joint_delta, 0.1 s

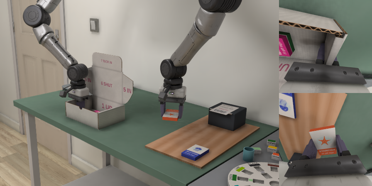R joints -42 59 -50 111 -8 -44 47, -46 -347 909, 0 0 -100, -49 87 0, 54. L joints -39 26 -54 90 -24 -50 74, -110 152 823, 0 0 -100, -2 100 0, 9. Torso joints 652. Base. Camera -997 -1097 1339, 69 67 -28, 70 -72 1

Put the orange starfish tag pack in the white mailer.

R530458429519449435415496 L506495499488501507500498 T501 B500500500
